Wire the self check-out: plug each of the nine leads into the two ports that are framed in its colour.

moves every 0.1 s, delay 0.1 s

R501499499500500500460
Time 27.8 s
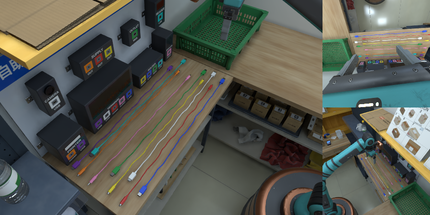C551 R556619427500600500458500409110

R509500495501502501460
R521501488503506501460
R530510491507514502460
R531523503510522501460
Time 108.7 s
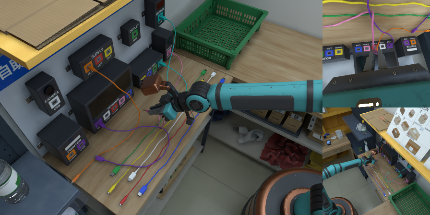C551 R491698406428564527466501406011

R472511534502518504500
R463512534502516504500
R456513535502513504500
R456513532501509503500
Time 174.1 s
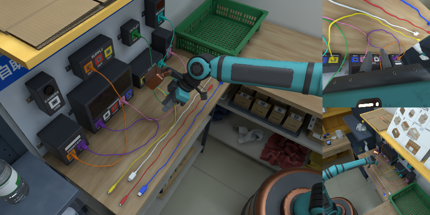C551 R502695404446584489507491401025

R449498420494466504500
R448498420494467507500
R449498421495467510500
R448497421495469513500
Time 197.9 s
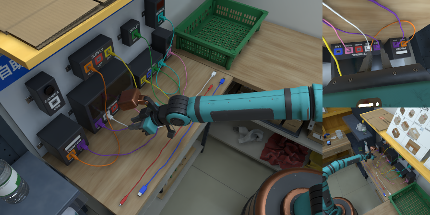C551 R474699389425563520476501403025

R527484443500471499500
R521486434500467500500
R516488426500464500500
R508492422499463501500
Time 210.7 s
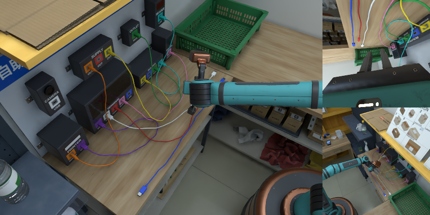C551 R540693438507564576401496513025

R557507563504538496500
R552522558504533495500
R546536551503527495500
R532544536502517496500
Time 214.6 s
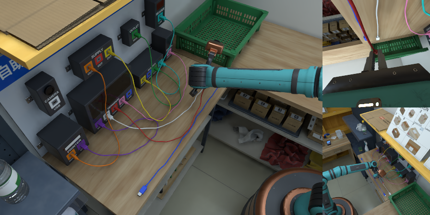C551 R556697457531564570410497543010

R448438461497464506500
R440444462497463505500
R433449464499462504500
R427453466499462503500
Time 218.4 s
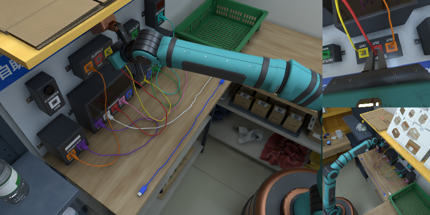C551 R453650425433559546443500418010

R494502505
R494500505
R496499504
R496499504
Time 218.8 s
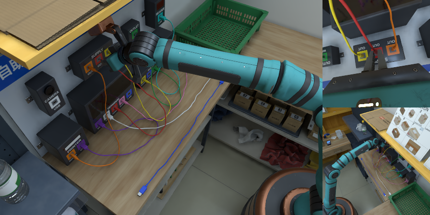C551 R450653427433559546443500418010

R497499503
R497498503
hold
hold
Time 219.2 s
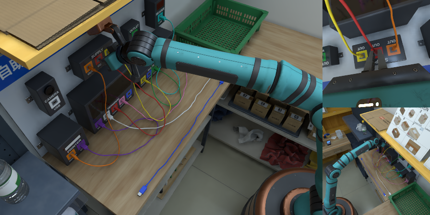C551 R449653428433559546443500418010

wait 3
R499499502
R497499503
R496499504
R494499505
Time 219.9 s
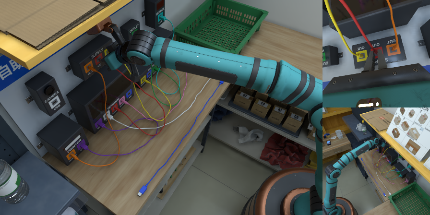C551 R449653428434559546443500418010

R494499505
R492500506
R492500506
hold
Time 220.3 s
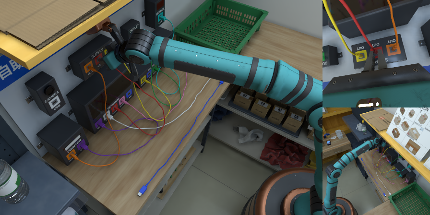C551 R448653428434560545443500418011

hold
R496500504
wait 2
R499499502
R501499500
R501498499
R502498499500499501520
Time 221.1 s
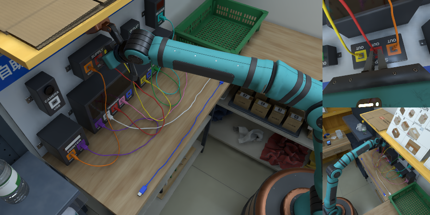C551 R447653429434560546443500418011

hold
hold
R502498499500500500500
R502498499
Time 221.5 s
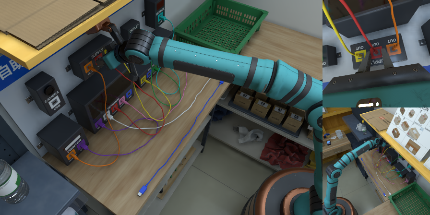C551 R447653429433559545444499417031

R504494498
R509490495
R520487488
R533488479
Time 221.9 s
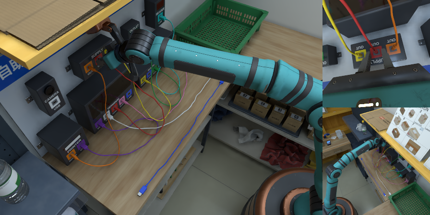C551 R448652428433559545444500417031

R551490469499503500500
R565492462498507500500
R578496465496512500500
R585501475495517500500
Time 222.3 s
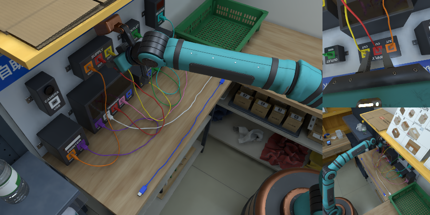C551 R460649421434559546442499419031

R588509494495522500500
R588516511495525499500
R585523528495528499500
R581527541495529499500
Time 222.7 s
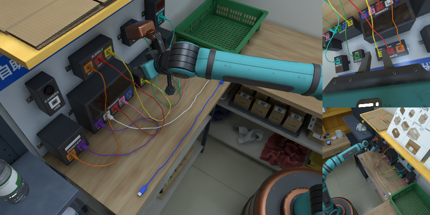C551 R483650415442561554429495429031

R579530549496531499500
R577530553497532498500
R577531554498532498500
R577530554499533498500
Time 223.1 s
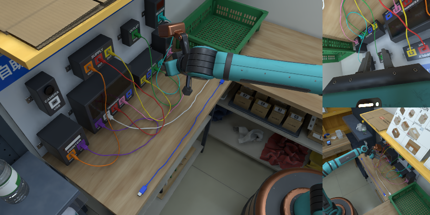C551 R510659428463564567410492457031

R577530554500533499500
R577530553501534499500
R577530552502534498500
R578530551502534498500
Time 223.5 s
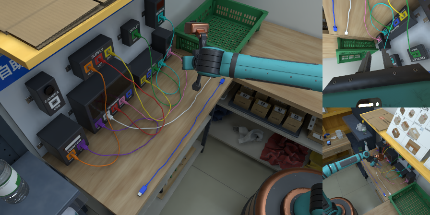C551 R533669444487565575401493490031

R577531551503534497500
R576533550503535497500
R572539547504534495500
R567548542503532494500
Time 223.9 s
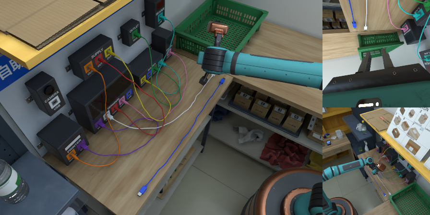C551 R556678459515564576403494524031

R554560533503526493500
R541569525502519494500
R525567515
R514556508500506497500
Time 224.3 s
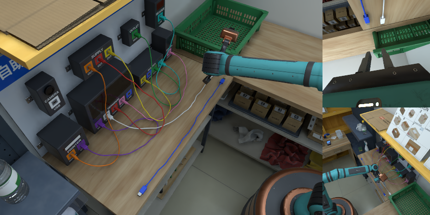C551 R574695471540560569414498551031

R506538503
R502523500
R501512499
hold
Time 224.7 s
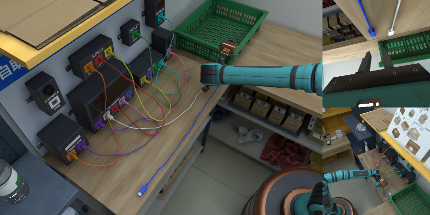C551 R578710473545559567417500556031

hold
hold
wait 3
R499498499
hold
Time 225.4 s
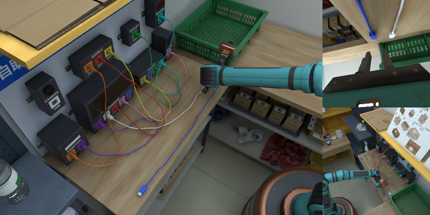C551 R578712473545559567417500556031

hold
hold
hold
R501512499
R501525499
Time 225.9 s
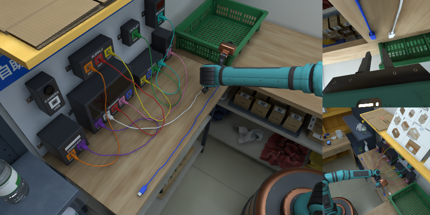C551 R577711473545559567417500556031

R501533499
R500531499
R501523499
R501515499
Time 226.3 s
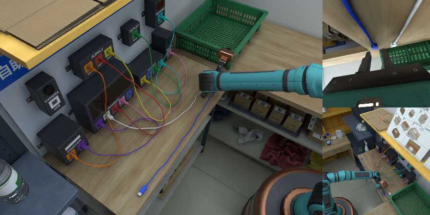C551 R577721473545559567417500556031

R501508499
R501504499500500500470
hold
hold
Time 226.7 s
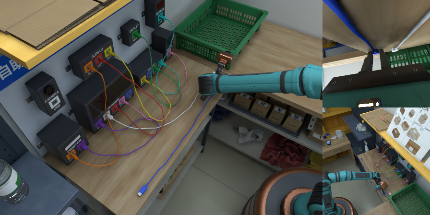C551 R578724473545559567417500556016

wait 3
R500483499
R499465497
R495442491
R489429484500499501500
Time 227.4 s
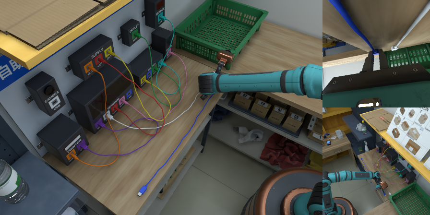C551 R577721473545559567417500556016

R477434474499492502500
R466448467497484503500
R458467466496475503500
R456481468495469504500
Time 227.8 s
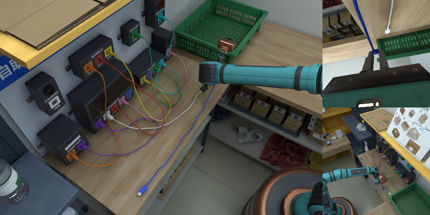C551 R572702467541560569414500551016

R455490472495464504500
R455494473495462504500
R453495474496461503500
R453497474497461502500
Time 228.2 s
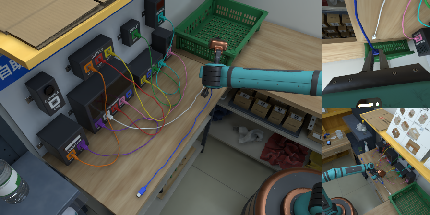C551 R558697458514565575402499519016

R451498475498461502500
R449499476499461502500
R447500480500461502500
R444502484502461502500
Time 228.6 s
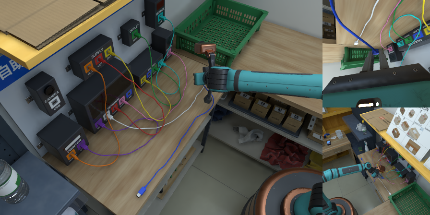C551 R543696450483567572402498479016

R442505491503461503500
R442506496504462503500
R448506502505466503500
R454506507505471504500
